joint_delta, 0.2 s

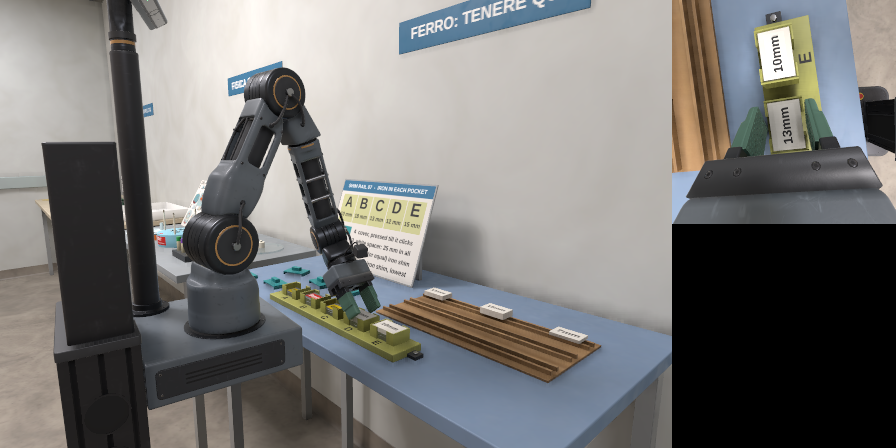R joints -9 19 143 -68 44 -26, 343 -75 51, 7 -64 -77, -99 -11 0, 49. Torso joints 523. Base. Camera -182 -823 395, 52 84 -17, 85 -53 -2

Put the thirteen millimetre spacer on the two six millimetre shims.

R500496500504501495502
